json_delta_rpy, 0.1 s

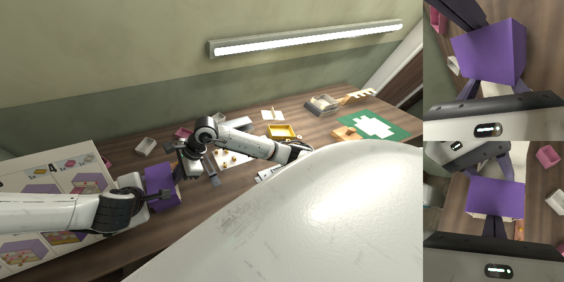R 398 -46 58, 11 51 -86, 98 -21 0, 2. L 429 42 44, 51 -10 -85, -83 18 -52, 70. Base. Camera 135 -42 552, 54 -36 -76, -55 -84 0

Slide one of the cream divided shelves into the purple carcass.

{"right": {"grip": 0.19}, "left": {"grip": 0.54}}
